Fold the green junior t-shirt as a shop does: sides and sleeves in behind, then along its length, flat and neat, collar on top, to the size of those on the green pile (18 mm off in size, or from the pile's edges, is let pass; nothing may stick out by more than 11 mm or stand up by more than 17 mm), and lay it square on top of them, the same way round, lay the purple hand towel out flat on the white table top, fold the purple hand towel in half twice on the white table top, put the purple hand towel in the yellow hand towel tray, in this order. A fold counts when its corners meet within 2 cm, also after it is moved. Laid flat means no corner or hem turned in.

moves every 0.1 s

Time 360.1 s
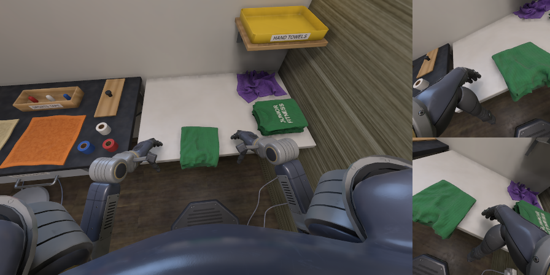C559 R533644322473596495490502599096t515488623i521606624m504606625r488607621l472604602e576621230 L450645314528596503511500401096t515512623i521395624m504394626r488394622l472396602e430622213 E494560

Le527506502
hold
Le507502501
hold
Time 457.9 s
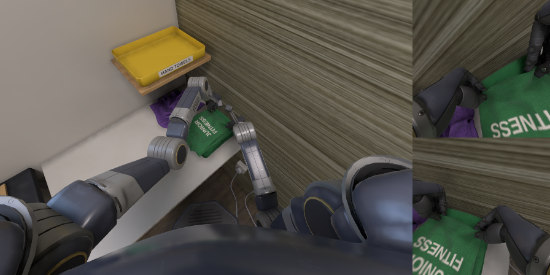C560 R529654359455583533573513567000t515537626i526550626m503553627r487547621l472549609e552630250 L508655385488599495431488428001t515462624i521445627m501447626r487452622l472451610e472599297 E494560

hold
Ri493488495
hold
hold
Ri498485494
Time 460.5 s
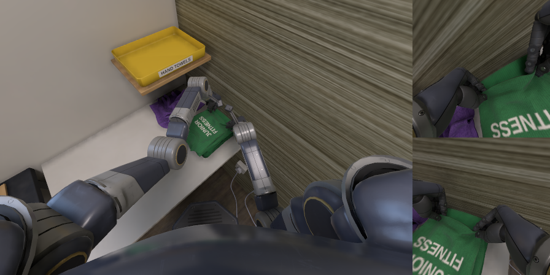C560 R529654359455583533573513567000t514539626i527548625m504554627r487547621l472549609e552630250 L508655385488599495431488428001t515462624i521445627m501447626r487452622l472451610e472599297 E494560

hold
hold
Ri499486494
Rt506528489i500485494
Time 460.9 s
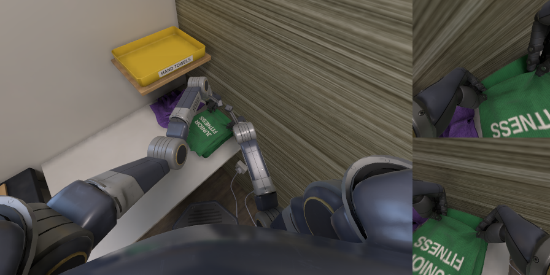C560 R529654359455583533573513567000t512539626i521551626m504554627r487547621l472549609e552630250 L508655385488599495431488428001t515462624i521445627m501447626r487452622l472451610e472599297 E494560

Rt505529488i499484493m501488494
Rt504530487
hold
Rt507531487i502483493m502487494
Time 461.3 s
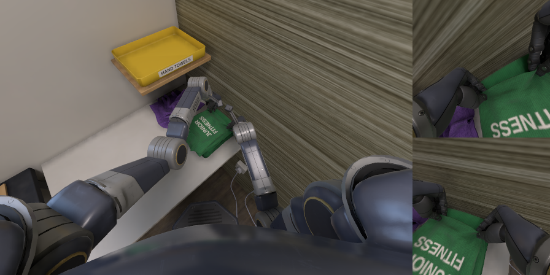C560 R529654359455583533573513567000t510539625i517552626m502554627r487547621l472549609e552630250 L508655385488599495431488428001t515462624i521445627m501447626r487452622l472451610e472599297 E494560

Rt508534485i502481492
R501500500501499499500t508535484m502486493 L500500500
R502500501t507536484i499480491 L501500500501500499500
R503500502502500498500t506532486i497484492m502487493 L502501501
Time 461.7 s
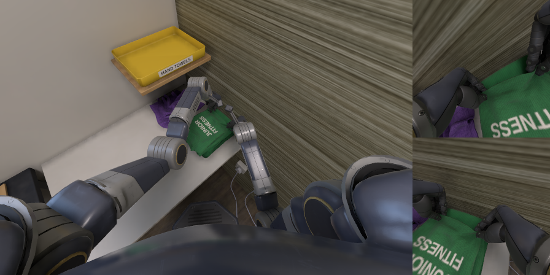C559 R530654360456583533572511568000t512540626i523550626m501554628r487547621l472549609e552630250 L508655386489599496431489428001t515462624i521445627m501447626r487452622l472451610e472599297 E494560

R504501503t505527489i497486494m503489494 L503502501502500499500
R505502503502500498500 L503502502502500498500
R506502503503500497500t505529488i496485494m501487494 L504502502502500498500
R505502503503500497500t506534485i496483492m501486493 L503503502502500498500
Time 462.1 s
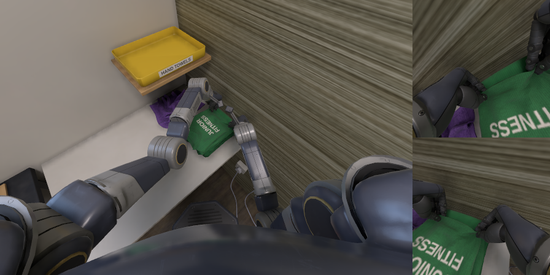C559 R532655362459584536573506569000t511540626i520550626m502554628r488545620l472549609e552630250 L510655387491600498431493428001t515462624i521445627m501447626r487452622l472451610e472598297 E494560

R505502503503500497500t507538482i497480491m502485493 L503504501502500498500
R505503503503500497500t508542478i498478489m504484492 L503504501502500498500
R505503502502501497500t508546474i496476487m504483491 L503505500502500498500
R504503501502501497500t509550471i495474486m504482490 L502505500502500498500
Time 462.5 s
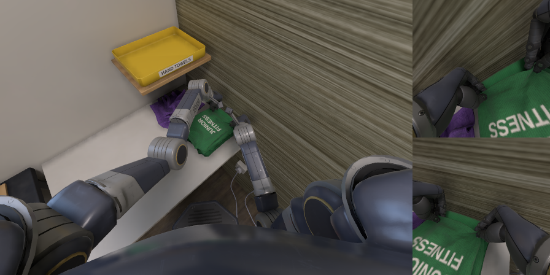C559 R534655363463584540573500568000t512540625i522550626m501553628r488544620l472549609e552630249 L512656388494600502431497428001t515461624i521445627m501447626r487452622l472451610e473599297 E494560

R503504501502500498500 L502505500
L501505499501500499500
hold
R501503500
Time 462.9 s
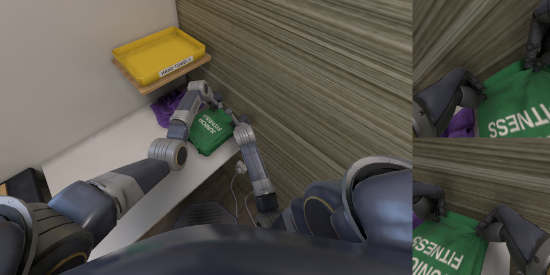C559 R534655364463584541573498569000t513541626i522551626m503554628r488544620l472549609e552630249 L512656389495600503431499428001t515461624i521445627m501447626r487452622l472451610e472600297 E494560

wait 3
R500503498 L499504498
R499503497 L498503497
R497503497 L497503496
R496503496 L496503495
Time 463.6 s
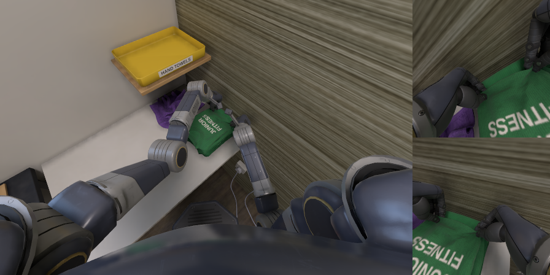C559 R534655363464584541573498568000t513541626i522551626m503554628r488545620l472549609e552629248 L511656388495600503431499428000t515461624i521445627m501447626r487452622l472451610e472601296 E494560

R495503494 L495503494
R494503493 L494503493
R493503493 L493503493
R492503493 L493503493i497530485
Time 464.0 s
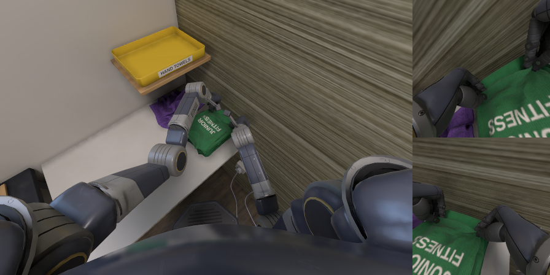C559 R532655361464584541573498568000t513541626i522551626m503554628r488546621l472549609e552629247 L510656386496600503431499428000t515461624i521445627m501447626r487452622l472451610e471604293 E494560

R492503493 L492503493
R492503493 L492503493i497530485
R492503493 L493503493
R492503493 L493503494
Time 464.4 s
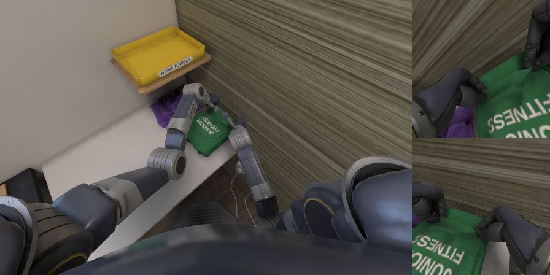C559 R530655360464584541573498568000t513541626i522551626m503554628r488546621l472549609e552629246 L507656384496600503431499428000t516460624i522444627m501447626r487452622l472451610e470606291 E494560

R493503494 L493503494
R494503494 L493503494
R494503495 L494503495
R495503496 L495503496
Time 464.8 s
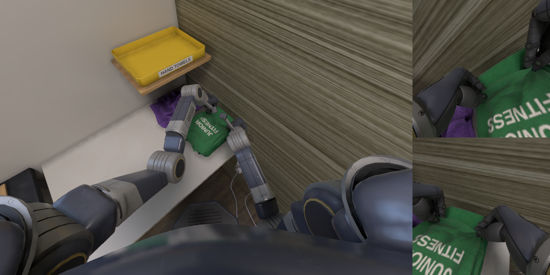C559 R529655358464584541573498568000t513541626i522551626m503554628r488546621l472549609e553629245 L506656383496600503431499428000t516460624i522444627m501447626r487452622l472451610e470608289 E494560

R496503496
R496503497
hold
hold
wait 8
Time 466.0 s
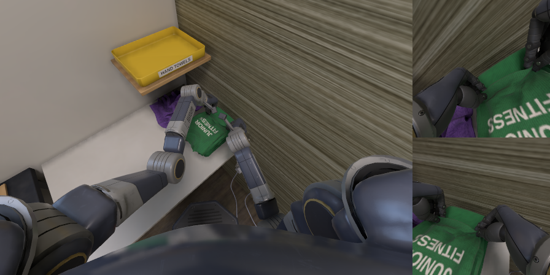C559 R528655358464584541573498568000t513541626i522551626m503554628r488546621l472549609e553629245 L505656383496600503431499428000t516460624i522444627m501447626r487452622l472451610e470608289 E494560

hold
hold
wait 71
R498501499499500501500 L499500499499500501500
R499499499498500501500 L500499499498500502500
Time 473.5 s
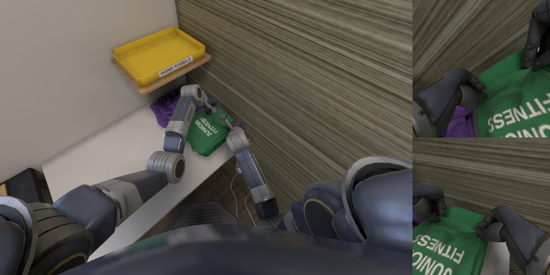C559 R528655358463584541573499568000t513541626i522551626m503554628r488546621l472549609e553629245 L505655383495600502431498428000t516459624i522444627m501447626r487452622l472451610e470608290 E494560

R500498500498500502500 L500498500498500502500
R501497501 L501497501
R503498502t507542477i496476488m502483491 L502498502499500501500
R504499502t506535483i497480491m502485492 L503499502
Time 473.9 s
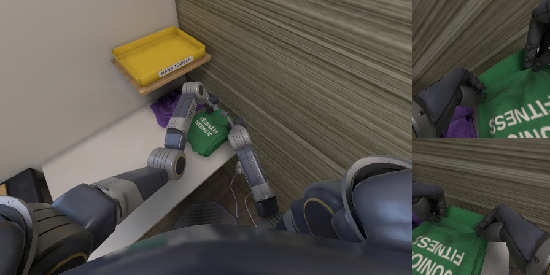C560 R529654358462584539573501568000t513541626i522551626m504554628r487547621l472549609e553629246 L506655383493600500431495428000t517459624i522444627m501447626r487453622l472451610e471606292 E494560

R503499503t504527489i497485494m501487494 L504499503
R503499502t505529488i497484493 L503499502
R502500501500500500500t506527490i499485494m503488494 L501499501
hold
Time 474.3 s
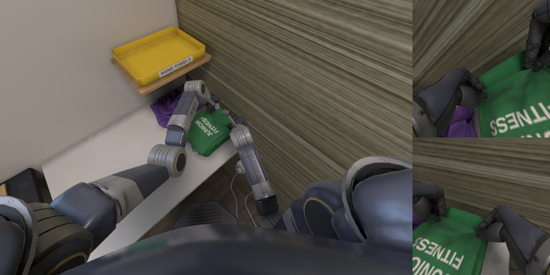C560 R530654359462584539573502568000t513540626i522550625m504554628r488547621l472549609e552629247 L507655384493600500431495428000t517459624i522444627m501447626r487453622l472451610e471604293 E494560

L500500499
Rt505528489m501486493
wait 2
Rt505525491i499487495m500488494r500502501l500501500 Lt504462478i497528486m504514492r500499500l500498500
Rt504510496i500499499m500498496r499508501l499507501 Lt501480491i498512495m503504496r500491500l499493500
Rt503492499i500514501m500513499r499520501l499518501 Lt499506500i499495498m503490499r499484500l498481501
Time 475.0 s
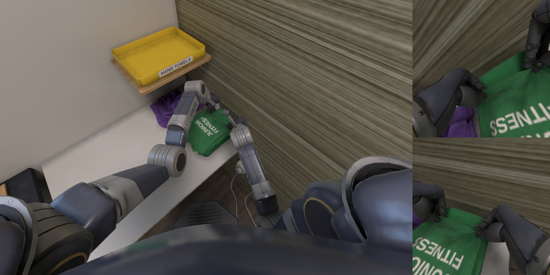C560 R530654359462584539573502568000t512540626i522551626m503556627r487550621l472553610e552629247 L508655384493600500431495428000t516459623i521443627m501445626r487448622l472447610e471604293 E494560

Rt502484498i499519500m501512497l499520500 Lt499517501i500486499m503485499r499483500l500481500
Rt502482499i499520499m501514498r500517500l500514499 Lt499519501i500484499m502485499r501491499
Rt501487499i499512498m500507498r500512499l501507499 Lt499518500i500489499m501491500r501491500l501493499
Rt500495500i499504500m500503500r501511499l501504499 Lt499512499i500498499m500497500l501497499
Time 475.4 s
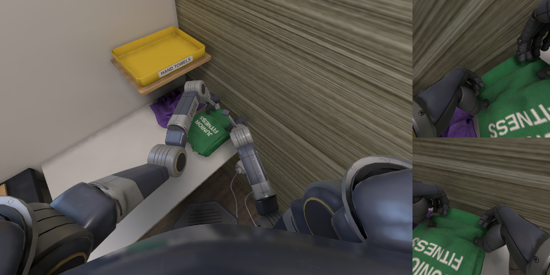C560 R530654359462584539573502568032t515523624i521571625m504570625r487570621l472571609e552629247 L508655384493600500431495428033t515478624i521428625m504430625r488433622l472429609e471604293 E494560

Ri500499500 Lt499508500i500502500
Rt500501500 Lm500501500
Rt500501500r500500501 Lt500501500l500499500
Rr500497501 Lt500498500
Rr500496501 L499499499501500499500t500497501
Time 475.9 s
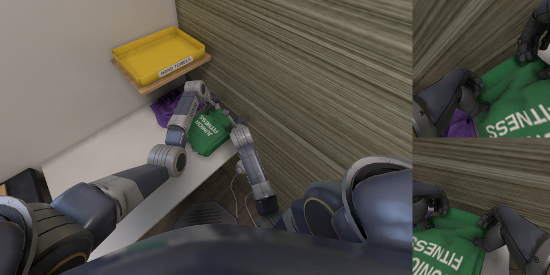C560 R530654359462584539573501568031t515524624i521570625m504570625r488574621l472573609e552629247 L508655384493600500431495428036t515482624i521431626m504430625r488430622l472428609e471604293 E494560

R500499499501500499500 Lt500496501
Rr500497500 L500499499502500498500t500496501
R500498500502500498500 L500498499503500497500t500496500
R500497500502500497500 L500497499504500497500t500497500
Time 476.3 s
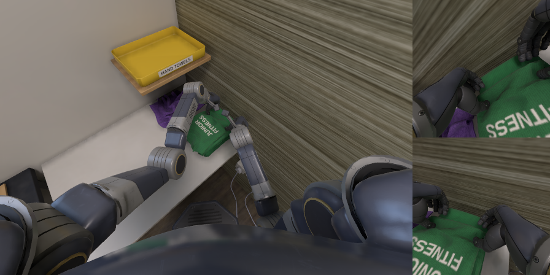C560 R531654360463584541573499568031t515524624i521570625m504570625r488570622l472573609e552629246 L508654384496600503431499428032t515478625i521431626m504431625r488430622l472428609e471606291 E494560

R500496499502500497500 L500495500504500497500t500497500
R501493500502500496500 L501493500505500497500
R502490499501500495500 L500491501506500498500
R503488498500500494500 L499489503506500499500e503503495
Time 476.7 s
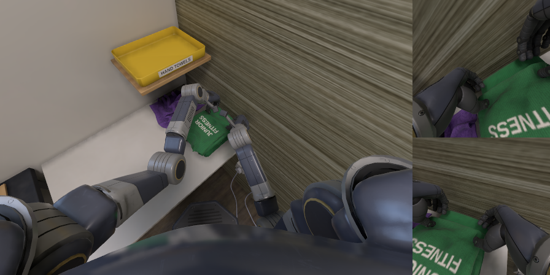C560 R531651360469585542573493568031t515524624i521570625m504570625r488570622l472573609e553629247 L508652385499599510431507428030t515475625i521431626m504431625r488430622l472428609e470609288 E494560

R504487496500500494500 L498487505507501501500
R506489495498501494500 L496489506507501502500t500501500
R507492494497501494500 L495493507506501502500
R506496494497501495500 L494497508505501503500
